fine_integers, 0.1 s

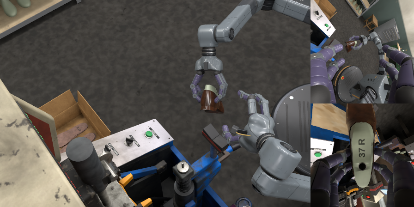R 613 167 690, -8 74 -67, -97 9 21, 52, tips 22 -35 175, 22 37 176, -22 36 175, -22 -35 175. L 507 441 1029, 37 -78 -50, -30 -61 73, 103, tips 22 61 176, 22 -60 176, -22 -60 176, -22 60 176. Camera 583 1131 2130, 15 -53 -83, -99 -15 -8
61289,16661,69030,-16111,19325,9384,5224,2222,-3487,17548,2211,3657,17565,-2211,3563,17541,-2211,-3472,17513,50740,44103,102891,21469,-1306,6022,10253,2211,6138,17636,2211,-6035,17622,-2211,-6035,17622,-2211,6034,17623

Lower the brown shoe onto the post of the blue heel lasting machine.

60818,17834,74449,-14702,19419,11024,3731,2211,-493,16490,2211,-562,15892,-2211,-553,15884,-2211,527,15877,50139,43862,103325,20947,-1508,5989,10285,2211,6148,17633,2211,-6071,17620,-2211,-6071,17620,-2211,6071,17621
